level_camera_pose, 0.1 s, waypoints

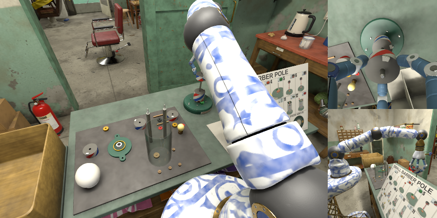R 176 393 693, 1 100 0, 91 0 -41, 51, tips 0 -33 146, 29 17 146, -28 17 146. Base. Camera 589, -1 66 75, 100 1 0
R544598423501600500591500459051t500500500i500500500m500500500 B500500500

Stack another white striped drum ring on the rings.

R544610423501600501591500459036t500508498i489494497m510494497
